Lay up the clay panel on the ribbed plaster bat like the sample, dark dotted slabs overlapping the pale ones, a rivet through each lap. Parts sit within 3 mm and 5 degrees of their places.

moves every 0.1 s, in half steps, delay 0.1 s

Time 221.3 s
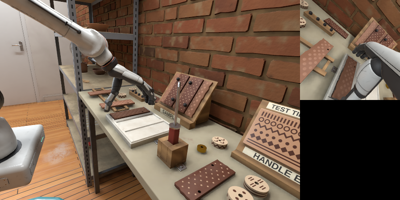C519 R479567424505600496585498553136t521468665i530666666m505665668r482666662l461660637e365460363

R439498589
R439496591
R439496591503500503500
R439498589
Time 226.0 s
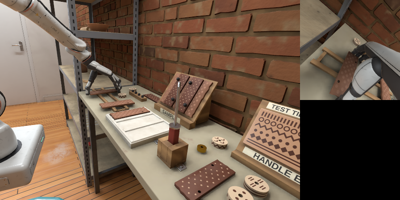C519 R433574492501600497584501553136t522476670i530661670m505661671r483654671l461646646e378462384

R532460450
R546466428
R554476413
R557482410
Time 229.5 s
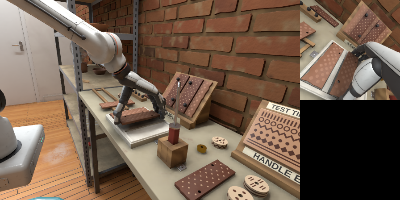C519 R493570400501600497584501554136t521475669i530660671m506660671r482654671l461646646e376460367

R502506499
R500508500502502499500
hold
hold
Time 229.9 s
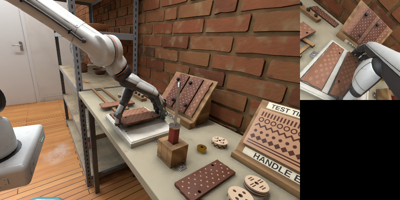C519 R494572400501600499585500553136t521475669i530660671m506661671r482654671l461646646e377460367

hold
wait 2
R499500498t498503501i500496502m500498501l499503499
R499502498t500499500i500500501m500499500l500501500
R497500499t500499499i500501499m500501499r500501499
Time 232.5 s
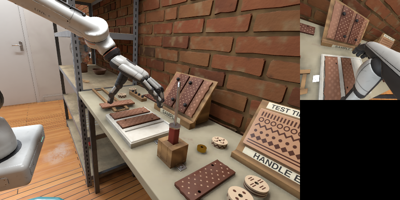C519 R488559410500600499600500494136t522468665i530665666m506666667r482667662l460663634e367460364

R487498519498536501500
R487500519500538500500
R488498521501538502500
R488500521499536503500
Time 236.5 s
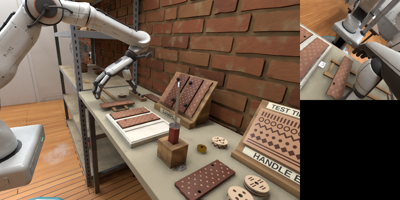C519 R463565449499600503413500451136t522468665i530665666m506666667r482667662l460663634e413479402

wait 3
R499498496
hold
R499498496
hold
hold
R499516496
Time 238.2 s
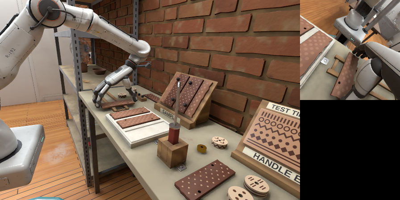C519 R463576448499600503413500450136t522468665i530665666m506666667r482667662l460663634e415480403

hold
Rt500502501i500499501m500497502r500497502l500496503
Rt500509505i500493505m500492506r500491506l500494505
Rt500508505i500497503m500499501r500494504l500496503
Rt500504501i500499500m500500499r500496503l500497502
Rt500505501i500500499m500501498
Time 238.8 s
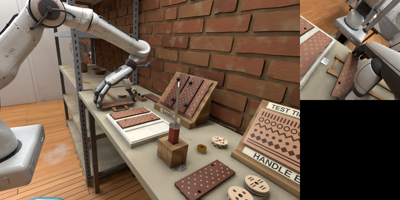C519 R463576448499600503413500451136t521473669i530661669m506662670r482660667l461657639e415480403

Rt500507501i500497500m500498500
R499496498t500506502
R501484496499498498500i500495502m500497501r500499501l499503498
R503470491501496497500i500494503
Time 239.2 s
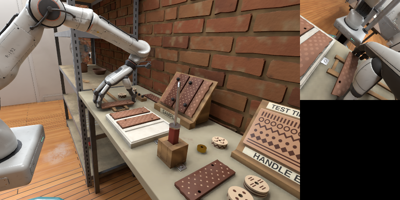C519 R463575448499600503413500450136t521476669i530662668m506662669r482660667l462652643e414480403

R515456474502488499500t500505502
R527448455500480500500t500506502r500499500
R531456448498472501500m500497501l499502499
R529468448498468501500t500507502r500499501
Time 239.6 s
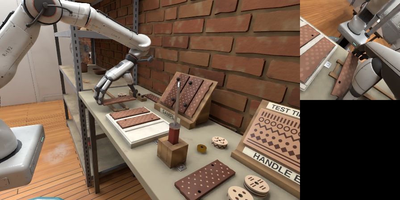C519 R467566442499600504419501441136t522475669i530661669m506661669r483658668l461653642e413477399

R526482458498466501500
R522488463497464499500
R517492469497462499500
R515492474499462498500
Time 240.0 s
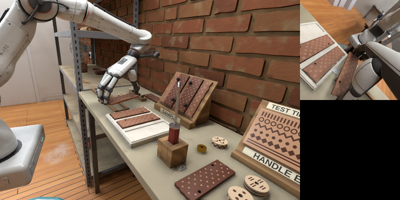C519 R472563433498600503438501422136t522476669i530661669m506661670r483658669l460655641e411475397

R513494477499464498500
R513492477497464499500t499506502i500494502m500497501
R512494477497462499500
R512494477498462501500
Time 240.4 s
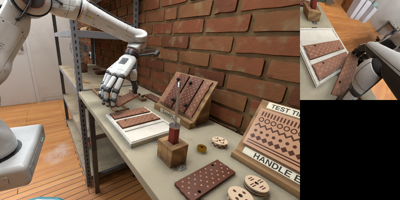C519 R476562428497600502466501406136t521476669i530660669m506661670r483658669l460655641e407472395

R512494477500464500500
R512494479499464498500
R508496480499464498500
R508496480499462498500
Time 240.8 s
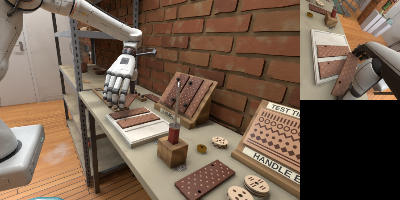C519 R478562424497600501490501401136t521475669i530660669m506661670r483658669l460655641e402469391

R508496480499462498500
R509496482499464498500
R509496482500464500500
R511496482500464500500
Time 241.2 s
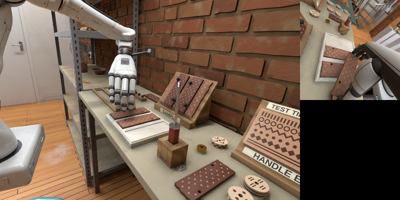C519 R480562420497600501519501402136t521475669i530660669m506661670r483658669l460655641e396466386

R508496480499464498500t500506502i499494503m500498501
R508496480499464498500
R509496482499464498500
R509496482499464498500t500507503i500493503m500497501r500499500l500499501
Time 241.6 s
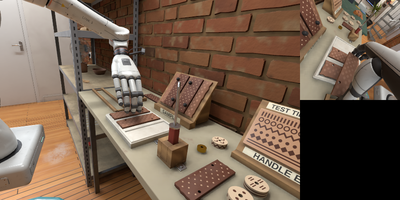C519 R483561417496600500545501411136t521475669i530660670m506661670r483658669l460655641e389463381

R509496482499464498500
R508496480499464498500
R508498480500464500500t501509503r500499501l500499501
R509498482500464500500
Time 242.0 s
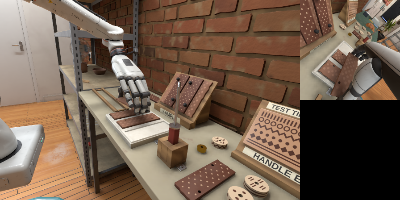C519 R485561413497600498569501427136t521474670i530659670m506660671r483657669l460653642e383461375

R509496482501464497500
R508496480501464497500
R508498480499464498500
R510498480499464498500t500509503i499493503
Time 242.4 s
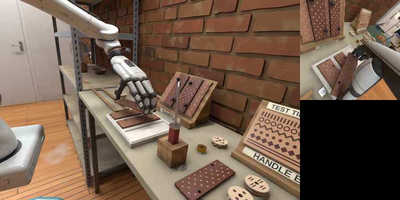C519 R487561409497600498586501449136t522475670i530660670m506660671r483656670l460652642e376460369

R510498480501464497500
R510498480502464499500
R510498480500464500500
R512498477499464498500
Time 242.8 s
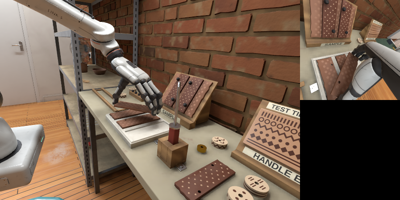C519 R490562406498600497597502476136t522476670i530660670m506661671r483656670l460652642e371460366

R512500477501464497500
R512500477502464499500t499508502i500491503m500497501
R513500477502466499500
R513500475500466500500
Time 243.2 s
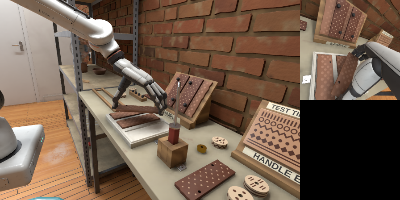C519 R493562401499600497600501504136t522476670i530660670m506661671r483656670l460652642e369460365

R513502475500468500500
R513502475502470499500
R514504472502470499500
R519506469499470498500
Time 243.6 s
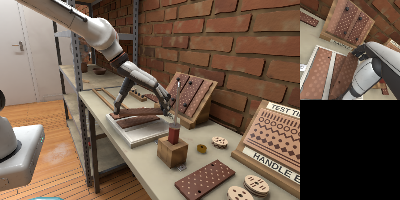C519 R496563396499600497596501528136t522476670i530660670m506661671r483656670l460652642e372460366

R522510463499472498500
R529516453500472500500t498507502
R531522448502474499500
R524526458502482499500
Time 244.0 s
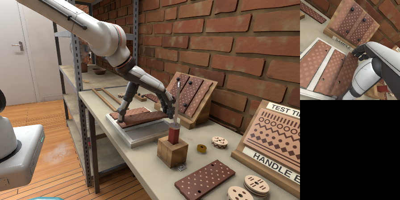C519 R501566387501600497587501549136t521476670i530660670m506661671r483656670l460652642e381460366

R512524477500492500500
R504514492
hold
R497498499
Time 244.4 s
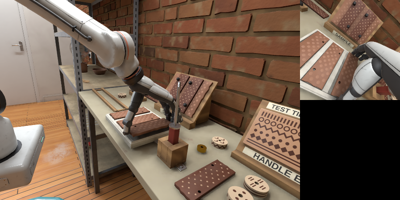C519 R504570383500600498584501554136t521476670i530660670m506661671r483656670l460652642e386461366

hold
R498498501
R499500503t501507502
R497504505503500501500
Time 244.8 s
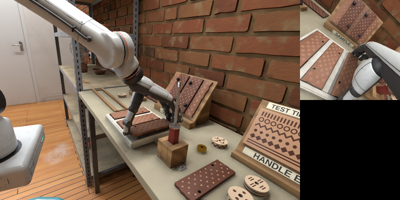C519 R504570383501600497584501554136t521476670i530660670m506661671r483656670l460652642e385461366

R497508505
R499508503503500501500
R498504501
hold
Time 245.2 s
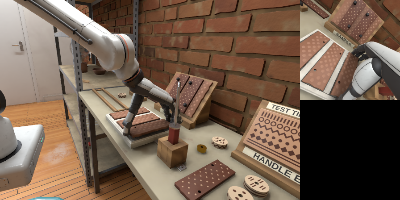C519 R504572384500600499584501554136t522476670i530660670m506661671r483656670l460652642e387461365

hold
R499500498
R501500497502498499500
hold
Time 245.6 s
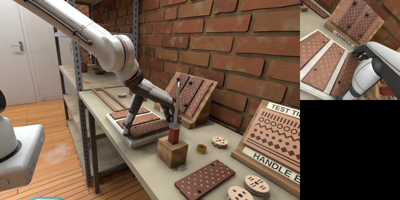C519 R504572384500600500584500554136t522476670i530660670m506661671r483656670l460652642e387461365

hold
Rt497507502
R498498501500500500500
hold
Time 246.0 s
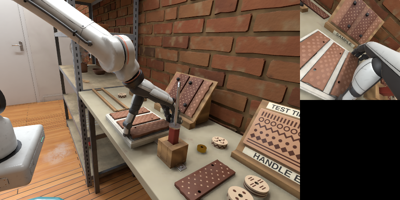C519 R504572384500600500584500554136t522475670i530660670m506661671r483656670l460652642e387461365

hold
R499502498t499505501i500493502m501498500
Rt500502500i500498501m500499500
Rt500499500i500501500m500501500
R498498501t500498499i500501499m499501499r500502499l500502499
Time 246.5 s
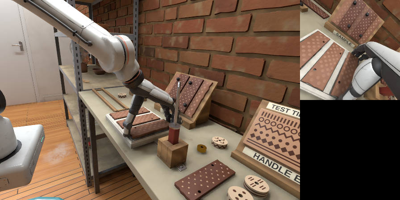C519 R504572384500600500584500554136t522475670i530661670m506661670r483656670l460652642e387461365

Rt500498498i500501498m500502498r500503498l500503498
Rt500497498i500503498m500503498r500504498l500503498
Rt500495497i500505497m500505497r500506496l500506496
Rt502494497i500503498m500502498r500508494l500507494
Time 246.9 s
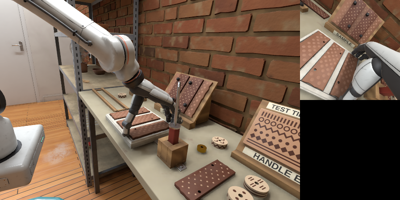C519 R504572384500600500584500554136t522472668i530663668m506664669r483659668l460655640e387461365

Rt501496497m500501499l500507495
Rt499499498
Rl499504496
hold
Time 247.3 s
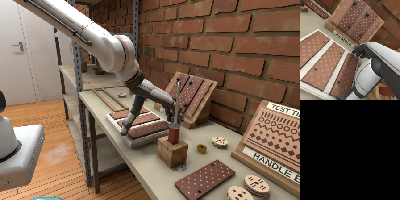C519 R504572384500600500584500554136t522468665i530665666m506666667r482667662l460662635e387461365

hold
R500488500l500500501
R501472497
R507446489
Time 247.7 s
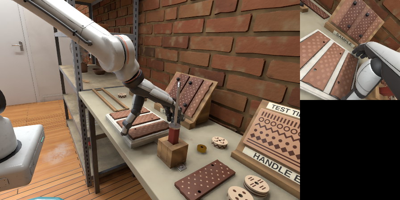C519 R504571384500600500584500554136t521468665i530665666m506666667r482667662l460663634e386461365

R514424479
R520408466498500501500
R527402455497500499500l500501499
R535406446
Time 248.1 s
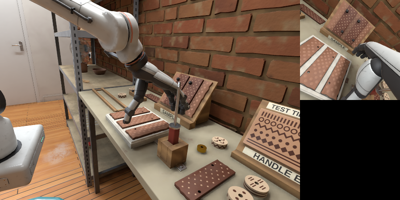C519 R509551377501600499584500554136t521468665i530665666m506666667r482667662l460662635e384461365

R543418438497500499500
R551438424
R554460415496500499500
R559490409
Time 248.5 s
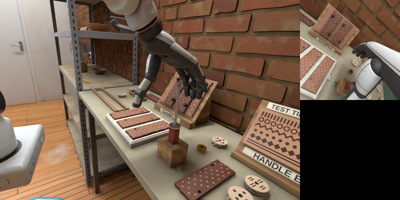C519 R518538364502600498584500554136t521468665i530665666m506666667r482667662l460663634e393463362

R559516411497502497500
R555546417497502497500
R548566428495500497500
R543584438
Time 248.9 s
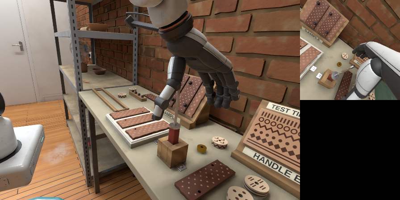C519 R530543346502600496584500554136t521468665i530665666m506666667r482667662l460663634e407468355

R537590446497500497500
R529590453
R524582463
R515560476497502497500
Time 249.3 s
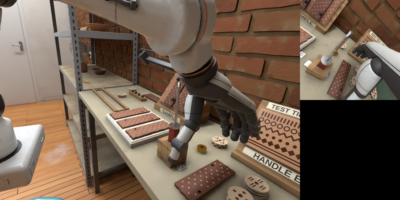C519 R538562335502600495584501554136t521468665i530665666m506666667r483667662l460663634e418475349

R508540485
R503518495
hold
hold
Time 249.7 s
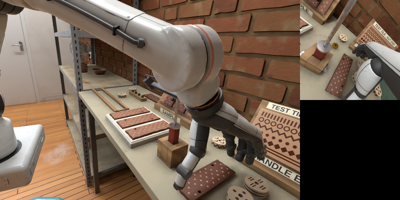C519 R541570331503600494584501554136t521468665i530665666m506666667r482667662l460663634e420476348

hold
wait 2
R496498501
hold
hold
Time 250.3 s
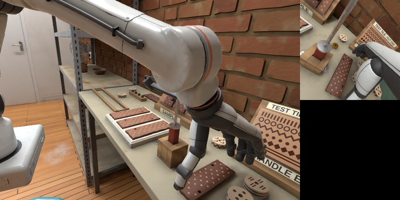C519 R540570332504600493584500554136t521468665i530665666m506666667r483667662l460663634e420476348

hold
R500516506
R503532510499498498500
R502538508
R501530502
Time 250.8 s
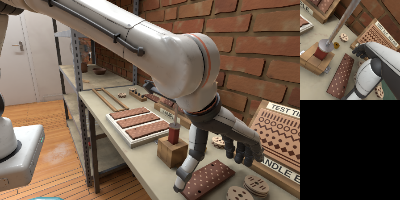C519 R541575333504600493584500554136t521468665i530665666m506666667r483667662l460663634e421477348

R498526501
R498520501
R498510501
R496506499
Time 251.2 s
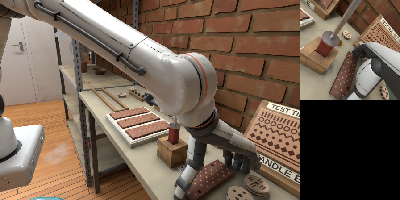C519 R541579333505600493584499554136t521468665i530665666m506666667r482667662l460663634e422478347

hold
Rm499500501
Rt500502502i500497502m499498502r500496503l500498502
Rt500508506i500492506m500492506r500494504l500493506
Ri500496503m500498501l500494505
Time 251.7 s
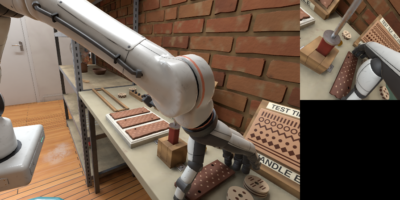C519 R541579333506600494584499554136t521468666i530663668m506666668r483663665l460661636e422478347

Rt500505502i500498501m500497501r500496503l500495504
Rt500510503i500496501m500495501r500496502l500497502
Rt500512503i499494502r500497502l500498501
hold
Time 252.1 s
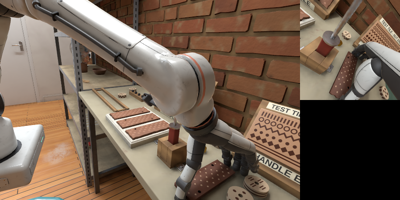C519 R541579333505600493584499554136t521472668i530661669m506664669r483658668l461652642e422478348

R498506501
R498504501m500495502r500499500
R498500501i500495502
R498496501
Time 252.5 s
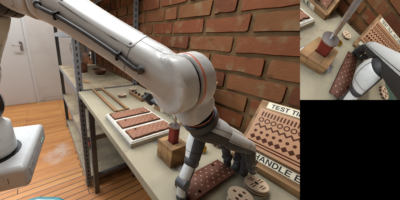C519 R541579333505600493584500554136t521475669i530660669m506663669r483657668l461650644e422478348

R497486499t500506502i500493502r500499501l499504498
R493472498
R477452488i500491503
R459438478
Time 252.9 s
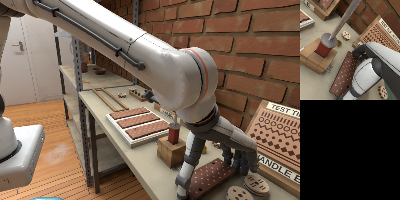C519 R540575332504600493584500554136t522477670i530661669m506662670r483656669l460653642e419476348

R435440462
R418450455
R409456452
R406456457
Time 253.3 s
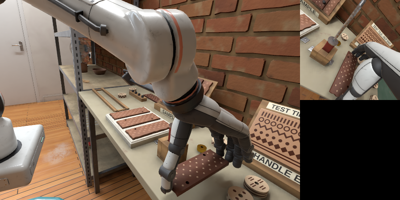C519 R526564324506600493584499554136t522477670i530661669m506662670r483656669l460653642e406469349

R401460475
R396464498
R397472527
R403478551
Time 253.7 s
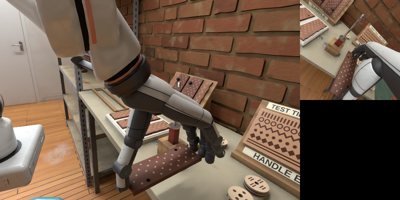C519 R505556320506600493584498554136t522477670i530661669m506662670r483656669l460653642e389462355

R414486570t498504501i500491504
R423490580
R430496588
R436498593
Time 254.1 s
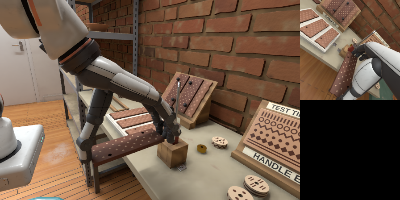C519 R487553335506600492584499554136t521476670i530660670m506661670r483656669l460653642e370460367

R446502598503498503500
R456506603
R473512605
R495516607
